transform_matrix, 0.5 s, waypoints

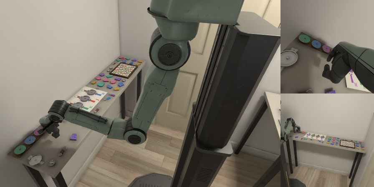R 625 3 37, 0 0 -100, 91 -42 0, 4, tips 22 40 129, 24 74 131, 8 52 90, -14 48 79. Base. Camera 79 523 787, 13 -79 -60, -98 -18 3
matrix: 0.417 0.909 -0.002 0.625 0.909 -0.417 -0.003 0.003 -0.004 -0.001 -1.000 0.037; gripper: 0.004; thumb: 0.022 0.040 0.129; index: 0.024 0.074 0.131; middle: 0.008 0.052 0.090; ring: -0.014 0.048 0.079
base: 0.000 0.000 0.000

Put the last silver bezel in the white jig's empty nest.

matrix: 0.433 0.901 0.001 0.628 0.901 -0.433 -0.001 0.128 -0.001 0.001 -1.000 0.032; index: 0.023 0.073 0.131; middle: 0.008 0.053 0.089; ring: -0.014 0.048 0.080
